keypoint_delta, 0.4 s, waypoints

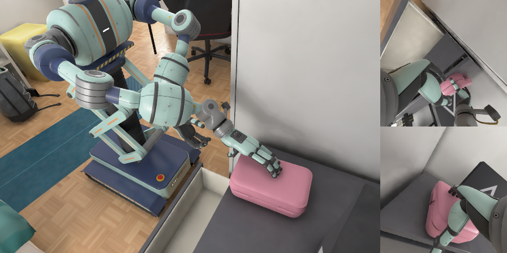R 130 620 442, 22 96 -20, 73 -30 -61, 96, tips 15 -36 106, 21 130 107, 4 131 108, -12 131 104. L -14 596 567, 66 -34 -67, -23 -94 25, 43, tips 15 -18 124, 21 -76 126, 4 -76 125, -12 -77 122. Camera 1385, -7 70 71, 99 10 0

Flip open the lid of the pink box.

R500515500500501501500501501t500500500i500500500m500499501r499500500 L500500500499496501501504499t500500500i500501499m500500500r500500500
